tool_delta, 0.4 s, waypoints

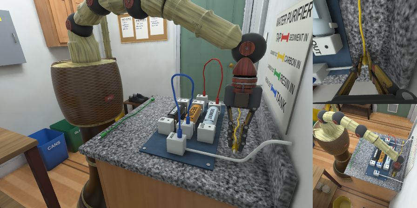R 233 307 426, -5 99 -10, 88 -1 -48, 14. Base. Camera 357, -2 36 93, 100 6 0

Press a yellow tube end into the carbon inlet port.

R486432346500526502486 B500500500
